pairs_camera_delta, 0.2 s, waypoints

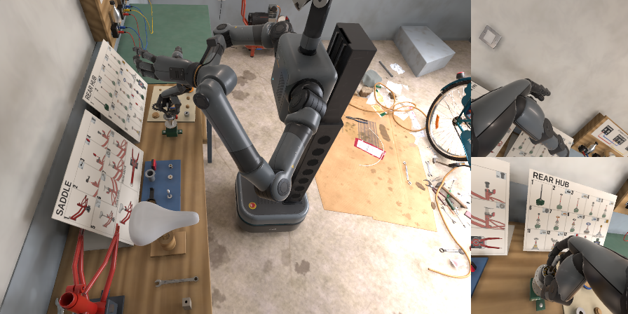R -293 -193 1167, -14 83 54, -93 -30 21, 10, tips 17 27 107, 25 63 109, 6 44 69, -13 41 61. L -219 -298 757, -46 -62 64, 89 -26 38, 96, tips 17 13 122, 29 -106 123, 6 -107 125, -18 -107 121. Base. Camera 1754, 7 -61 -79

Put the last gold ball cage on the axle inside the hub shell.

R: position x=+6 y=-11 z=+8 rotation rx=+1.1 ry=-1.2 rz=-1.5 grip=+6 thumb thumb_x=+0 thumb_y=-5 thumb_z=+0 index index_x=+1 index_y=+6 index_z=+0 middle middle_x=+0 middle_y=+0 middle_z=+1 ring ring_x=+0 ring_y=+0 ring_z=+1 | L: position x=+0 y=+0 z=+0 | base forward=+0 left=+0 turn_left=+0.0
